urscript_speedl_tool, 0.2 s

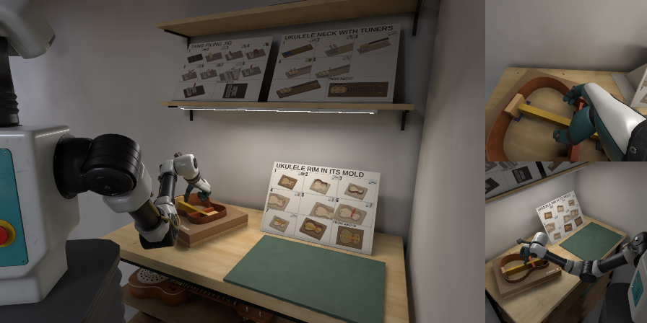R -206 424 1185, -35 90 27, 76 10 64, 62, tips 15 8 124, 24 85 125, 7 86 126, -10 40 67, -22 40 59. Base. Camera 1414, 0 21 98, 100 0 0

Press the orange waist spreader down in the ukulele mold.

speedl(in_tool([0.034, -0.079, -0.156, 0.00, 0.00, 0.00]), a=5)
rq_move(90)
set_thumb([0.000, 0.000, 0.000])
set_index([0.000, 0.000, 0.000])
set_middle([0.000, -0.007, -0.004])
set_ring([0.000, 0.000, -0.006])
set_little([0.000, 0.000, 0.000])
set_base([0.000, 0.000, 0.00])
